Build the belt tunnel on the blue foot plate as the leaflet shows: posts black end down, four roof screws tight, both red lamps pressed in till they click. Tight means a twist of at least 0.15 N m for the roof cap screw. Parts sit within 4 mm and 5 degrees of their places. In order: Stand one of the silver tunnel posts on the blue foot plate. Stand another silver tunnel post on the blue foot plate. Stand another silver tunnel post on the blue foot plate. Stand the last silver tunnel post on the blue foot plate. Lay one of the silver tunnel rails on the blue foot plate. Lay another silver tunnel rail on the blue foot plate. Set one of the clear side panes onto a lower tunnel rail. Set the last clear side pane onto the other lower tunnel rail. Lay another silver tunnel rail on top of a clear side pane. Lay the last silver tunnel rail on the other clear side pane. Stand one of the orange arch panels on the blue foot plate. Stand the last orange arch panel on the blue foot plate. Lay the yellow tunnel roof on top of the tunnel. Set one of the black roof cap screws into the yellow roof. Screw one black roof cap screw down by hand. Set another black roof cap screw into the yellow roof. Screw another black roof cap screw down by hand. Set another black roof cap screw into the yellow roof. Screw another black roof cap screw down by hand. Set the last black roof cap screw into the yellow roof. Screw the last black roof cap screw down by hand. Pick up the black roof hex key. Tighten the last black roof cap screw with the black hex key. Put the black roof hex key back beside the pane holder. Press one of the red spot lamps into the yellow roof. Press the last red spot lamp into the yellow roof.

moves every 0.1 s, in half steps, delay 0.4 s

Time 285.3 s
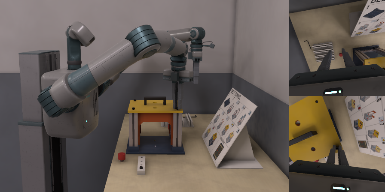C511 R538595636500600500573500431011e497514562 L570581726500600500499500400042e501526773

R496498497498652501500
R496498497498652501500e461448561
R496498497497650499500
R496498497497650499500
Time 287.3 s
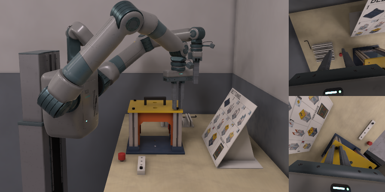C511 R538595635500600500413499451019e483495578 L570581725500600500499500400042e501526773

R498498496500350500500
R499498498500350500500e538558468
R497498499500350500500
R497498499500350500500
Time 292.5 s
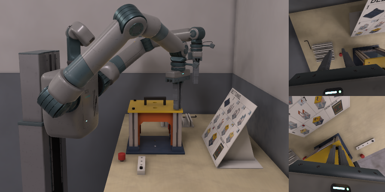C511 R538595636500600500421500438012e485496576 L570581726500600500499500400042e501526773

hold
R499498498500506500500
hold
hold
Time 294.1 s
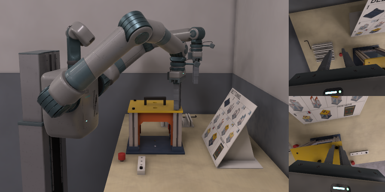C511 R538595636500600499490499400020e493507566 L570581726500600500499500400042e501526773

R496500497500350500500
R496498497500350500500
R496498497500350500500e529554486
R497498499501352502500
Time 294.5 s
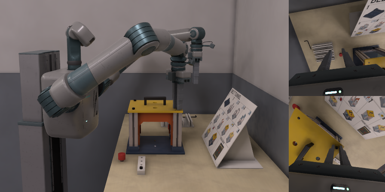C511 R538596636500600499569499427020e499516561 L570581726500600500499500400042e501526773

R497498499501358502500
R497500499500362500500e519540498
R497500499500362500500e515532499
R497498499500358500500
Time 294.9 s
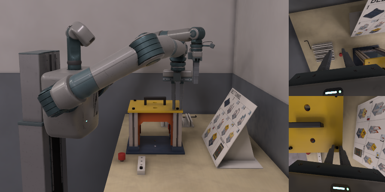C511 R538595635500600500600500504020e503525558 L570581726500600500499500400042e501526773

R497498499500354500500e518538500
R498498496500354500500
R498500496500384500500
R497498499500430500500
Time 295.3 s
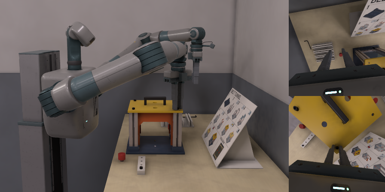C511 R538595636500600500567500575020e506531557 L570581726500600500499500400042e501526773

R497498499
hold
hold
hold
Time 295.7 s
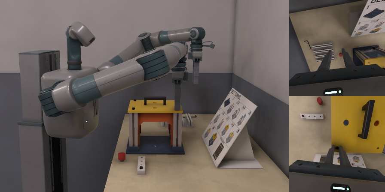C511 R538596635500600500504500600020e508537556 L570581726500600500499500400042e501526773

R497498499499542498480
R497498499499584498500e491474504
R496498497500616500500
R496498497500628500500
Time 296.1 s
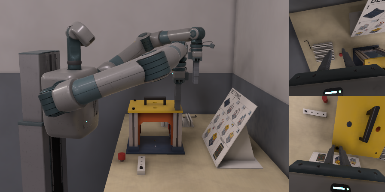C511 R538595636500600500500500600020e508537556 L570581726500600500499500400042e501526773

R496498497500630500500e483462506
R496498497500632500500
R496498497500632500500
R496498497500632500500e481458511
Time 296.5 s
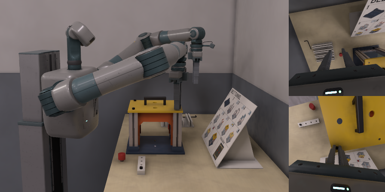C511 R538596636500600500552500585012e507532557 L570581726500600500499500400042e501526773

R496498497499632498500
R496498497499632498500
R496498497499632498500
R498498496500632500500e476456520
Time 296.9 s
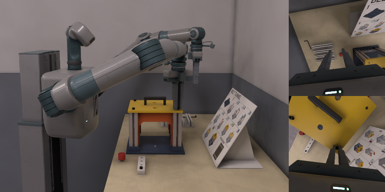C511 R538596636500600500596500527012e503525558 L570581726500600500499500400042e501526773

R498498496500630500500
R498498496500630500500
R496500497499632498500
R496500497499632498500e472450534
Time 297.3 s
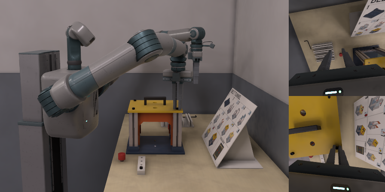C511 R538596636500600500589500453012e500518560 L570581726500600500499500400042e501526773

R496500497499632498500
R496500497500628500500
R496498497500612500500
R496498497498596501500
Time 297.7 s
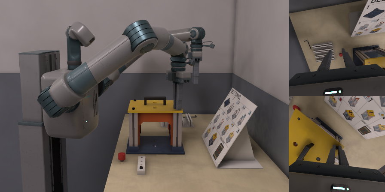C511 R538596636500600500533500406012e495510564 L570581726500600500499500400042e501526773

R496498497498582501500e480472536
R496498497498574501500
R496498497500558500500
R498498496500544500500
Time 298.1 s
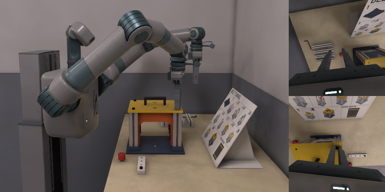C511 R538596636500600500468500405012e490503569 L570581726500600500499500400042e501526773

R498498496500532500500
R498498496500526500500
R496498497499524498500
R496498497499526498500
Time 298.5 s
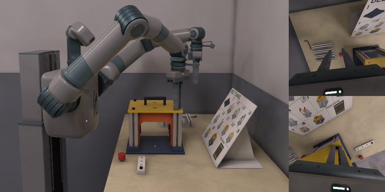C511 R538596636500600500436500423012e487499573 L570581726500600500499500400042e501526773

R496498497498538501500
R496498497498554501500
R496498497498566501500
R496498497500570500500
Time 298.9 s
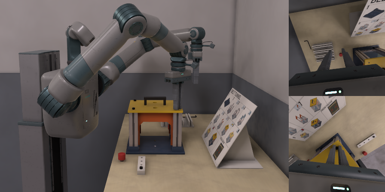C511 R538596636500600500426501432012e486498574 L570581726500600500499500400042e501526773

R496498497500572500500
R496498497500568500500e493494519
R496498497500550500500
R496498497500528500500
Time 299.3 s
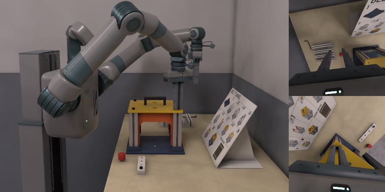C511 R538596636500600500407500462012e483495579 L570581726500600500499500400042e501526773

hold
hold
hold
hold
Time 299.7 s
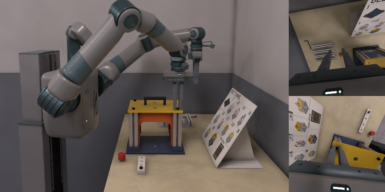C511 R538596636500600500400500492012e481493581 L570581726500600500499500400042e501526773

R496498497500500500514
hold
hold
hold
R497492499 L494498492500500500484
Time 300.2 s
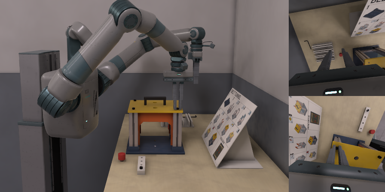C511 R538596636500600500400500493013e481493581 L570581726500600500499500400042e501526773

R497480499 L489500481500502500500
R499464494 L476500456500504500500
R498448483 L462502425500508500500
R498444454e486492458 L447504395500510500500e515476471
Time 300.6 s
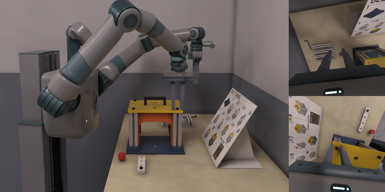C511 R538596635500600500400500493026e481493581 L570581725500600500499500400033e501526773

R499448414e490502414 L435506369500514500500e519466457
R501462377e489508385 L428506355500514500500e523460447
R500474353e490524360 L424506346500516500500e529460435
R501484342e486530360 L424508346498516501500e533458426
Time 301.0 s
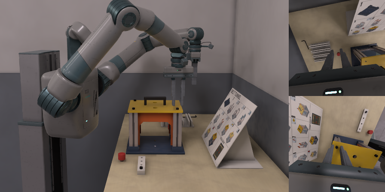C511 R538589633500600500400500493026e479491578 L565581716500600500496500400026e502525771

R501488340e483540359 L422508347498516501500e535458416
R501490340e479546364 L422508347498514501500e534456406
R501494340e474548373 L422508347498514501500e536456396
R501494337e474558373 L423508344498516501500e534458386
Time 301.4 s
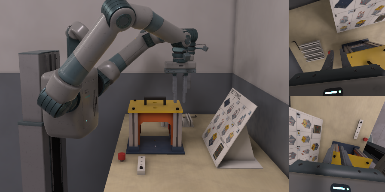C511 R539583611500600501400500493026e476493557 L554583691500600501487501401026e506517761

R501496337e470558383 L423508344498516501500e532460378
R501498337e468560391 L423508344498516501500e529464371
R501496340e467566398 L423508344498516501500e525468364
R501496340 L422508347498516501500e521474359
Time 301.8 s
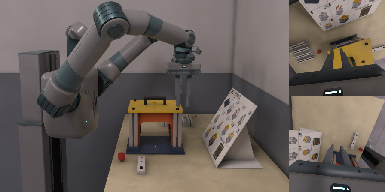C511 R539582585500600501400500493026e471501535 L541584666500600501479501402026e511509745

R501496340 L424508346498516501500e515478355
R501496340 L424510346496516502500e508484352
R501496340 L424510346496516502500e502490348
R501494342 L424514348498514501500e498498348
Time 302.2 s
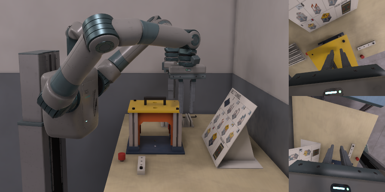C511 R540582558500600501400500493026e465511516 L529586641500600501470501405026e514503723

R501494342 L424518348498514501500e494506345
R502494348 L427534353497514499500e491518347
R501496364 L428552359497514499500e490530350
R501496391 L433576370497514499500e490542356
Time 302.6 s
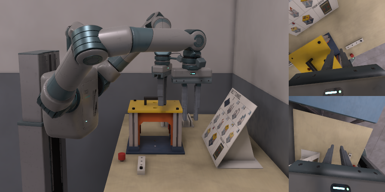C511 R540582531500600501400500493026e459518506 L517588616500600501462501408026e515500698

R501496424 L442598384498512501500e494554363
R501494455 L451622404496510502500e500566376
R501496479 L463640427496508502500e506574393
R499496494 L474646450497506499500e510576411
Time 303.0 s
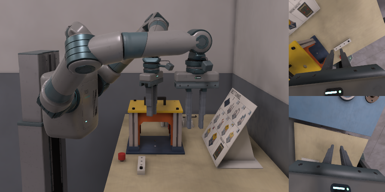C511 R541581508500600501400500493026e456523501 L505596592500600501454501411026e513503672

L483642470497504499500e512574428
L490618485e512562447
L496588495e510548466
L498552501
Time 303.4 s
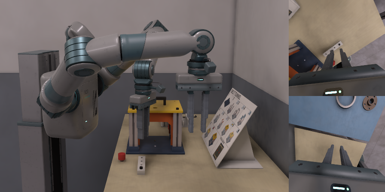C511 R541581502500600500400500493026e456523501 L498617578499600501450501413026e512514653

L499526503
hold
hold
hold
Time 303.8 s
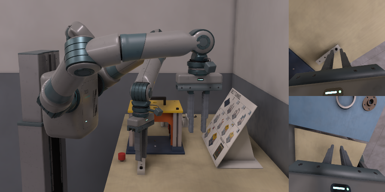C511 R541581501500600500400500493026e456523501 L497633575500600501449500414026e514521647

hold
hold
hold
R498498505 L500498504
R499496507 L501500506
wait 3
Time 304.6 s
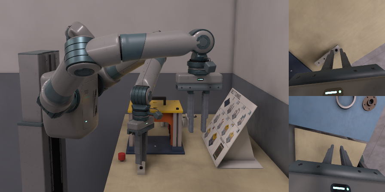C511 R541581502500600500400500493026e456523501 L497635576500600500449500414026e514523646

hold
L496504502
L497510504e514524498
L497522504e523538498
L497532504e522542496
L499532503
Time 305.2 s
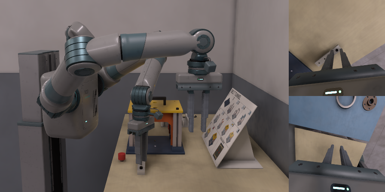C511 R541581502500600500400500493026e456523501 L498636576500600500449500414026e514523646

L499526503
hold
hold
hold
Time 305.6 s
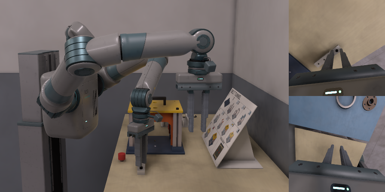C511 R541581502500600500400500493026e456523501 L498640576500600500449500414026e517528646

L496500502500500500474
hold
L498498501
hold
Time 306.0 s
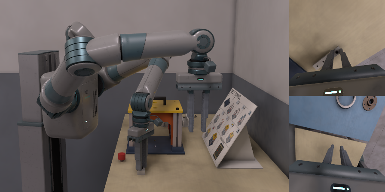C511 R541581502500600500400500493026e456523501 L498642576500600500449500414026e518529646

hold
L499498503
hold
hold
L499486503
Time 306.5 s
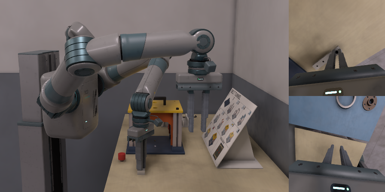C511 R541581502500600500400500493026e456523501 L498642576500600500449500414012e517529645

L499470503
L499440503
L501410506500498500500
L503380516500494500500e491438546
L510362531500488500500e489426561
L516356552500480500500e489420579
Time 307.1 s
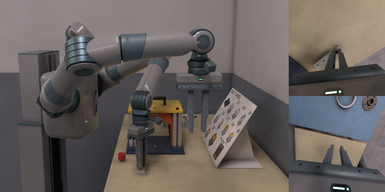C511 R541581502500600500400500493026e456523501 L498639576500600500449500414012e517527647

L523360571500470500500e491422596
L533374591500462500500e491426611
R499498503 L540388607501456502500e492432622
L545404621501450502500
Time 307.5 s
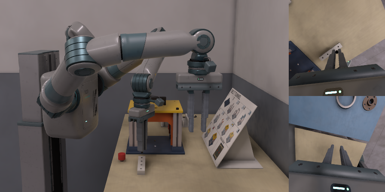C511 R541581502500600500400500493026e456523501 L499621579500600500453500412012e516519653

L547416630503444501500
L551430638503442501500
L553438641503440501500e478462639
L554446645500438500500e474470639
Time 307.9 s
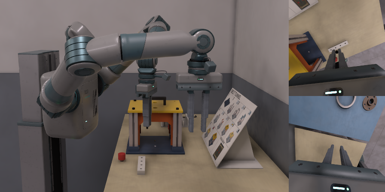C511 R541581502500600500400500493026e456523501 L506598596500600499476499403012e514503677

L555448647502438499500e467474638
L555450647502438499500e465482635
L555450647503438501500e467494629
L555454647503436501500e480516634
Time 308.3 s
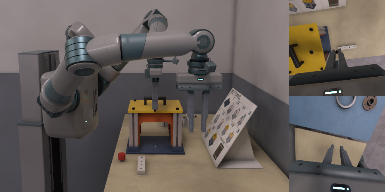C511 R541581502500600500400500493026e456523501 L514588618500600499510499400012e510496701

L556456648503436501500e484530632
L557466650502436499500e493546632
L559478649502436499500e490552627
L556504644502438499500e500568620
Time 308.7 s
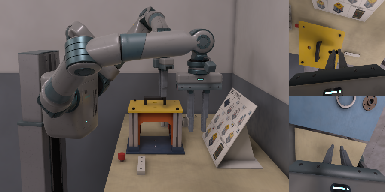C511 R541581502500600500400500493026e456523501 L522580639500600499540499408012e506494718

L551530633502444499500e499568605
L540560605503456501500
L527578574502470499500
L515574540502482499500
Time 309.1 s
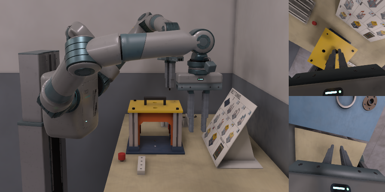C511 R541581502500600500400500493026e456523501 L533575666500600499573499432012e503502746

L506556517
L500532504
hold
hold
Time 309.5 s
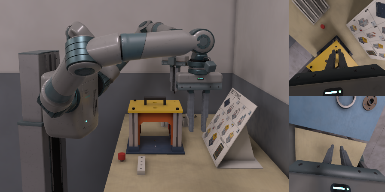C511 R541581502500600500400500493026e456523501 L538586680500600500585500448012e504512758

hold
hold
hold
hold
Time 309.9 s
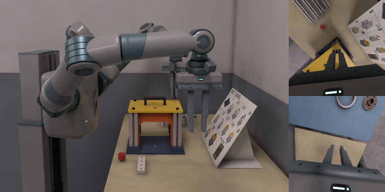C511 R541581502500600500400500493026e456523501 L539590680500600500586500449012e505513758

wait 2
L496502502
L496506502
L495510503
L496512502
L496512502
L498512501
L498510501
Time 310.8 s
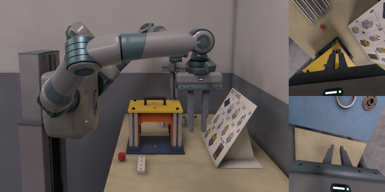C511 R541581502500600500400500493026e456523501 L539591680500600500586500449012e505514758

L498508501
hold
L498502501
L497502499
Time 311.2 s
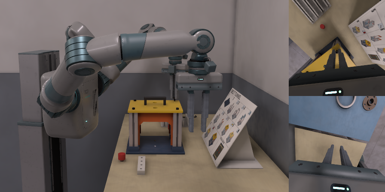C511 R541581502500600500400500493026e456523501 L538593681500600500586500449012e506515759

L498502501
hold
L498502501
L496500502
hold
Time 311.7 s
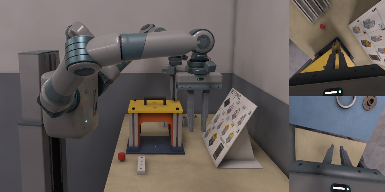C511 R541581502500600500400500493026e456523501 L538594681500600500586500449012e506515759

L496502502
hold
L498504501
hold
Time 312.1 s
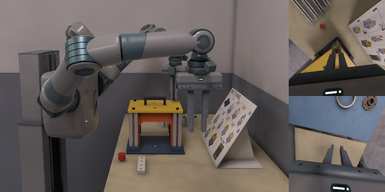C511 R541581502500600500400500493026e456523501 L538595681500600500586500449012e506515759

hold
L498504501500548500500e512512497
L498504501500598500500
L498504501500636500500
L498504501500648500500e527544509
L498504501500652500500
L498504501500654500500e523540507
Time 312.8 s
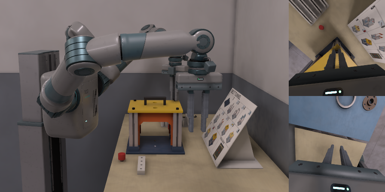C511 R541581502500600500400500493026e456523501 L538595681500600500574500432012e507516759

L498504501500654500500
L498504501501654502500
L498504501500654500500e523540502
L497504499500654500500
